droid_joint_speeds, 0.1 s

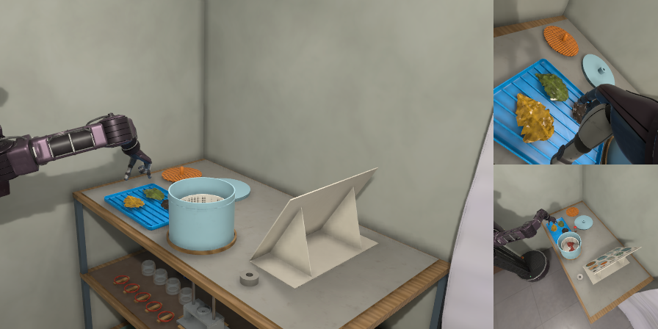R joints 106 33 -116 95 75 -62 74, 563 -110 138, -17 2 -99, 98 -10 -17, 61, tips 12 -11 103, 13 89 104, 5 37 63, -8 34 55, -18 33 50. Torso joints 621. Base. Camera -495 -1524 835, 72 61 -34, 66 -75 4

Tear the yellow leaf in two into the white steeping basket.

[-0.10, -0.27, -0.07, -0.01, -0.36, -0.25, 0.94, 0.25, 0.000, 0.000, 0.000, 0.000, 0.000, 0.000, 0.000, 0.000, 0.000, 0.000, 0.000, 0.000, 0.000, 0.000, 0.000, 0.000, 0.000, 0.000, 0.00]
